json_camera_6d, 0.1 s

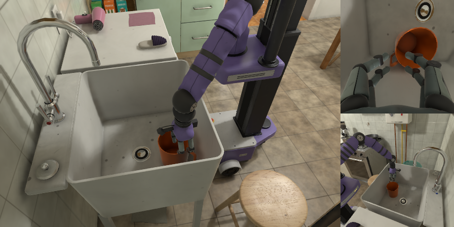R 42 119 890, 0 62 78, -32 -74 59, 35, tips 18 -25 146, 18 26 146, -18 26 146, -18 -26 146. Camera 923, -2 -69 -72
{"arm": {"position": [0.042, 0.119, 0.890], "rotation": [-0.948, 0.246, -0.201, -0.318, -0.743, 0.589], "gripper": 0.035, "thumb": [0.018, -0.025, 0.146], "index": [0.018, 0.026, 0.146], "middle": [-0.018, 0.026, 0.146], "ring": [-0.018, -0.026, 0.146]}}

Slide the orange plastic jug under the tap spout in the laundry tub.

{"arm": {"position": [0.040, 0.135, 0.908], "rotation": [-0.966, 0.199, -0.165, -0.259, -0.759, 0.597], "gripper": 0.035, "thumb": [0.018, -0.026, 0.146], "index": [0.018, 0.026, 0.147], "middle": [-0.018, 0.026, 0.147], "ring": [-0.018, -0.026, 0.147]}}
